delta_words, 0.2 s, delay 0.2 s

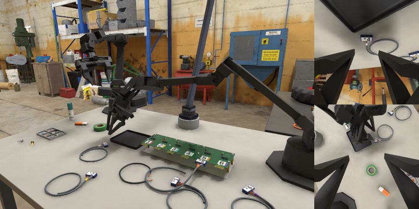R -243 125 821, 31 86 -39, -83 5 -55, 66. L -192 291 698, -54 81 -22, 38 0 -92, 44. Camera 357, -1 27 96, 100 3 0

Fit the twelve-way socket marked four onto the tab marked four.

R right 0 tipaway 0 L left 14 down 22 near 7 ccw 2 tipleft 1 close 1
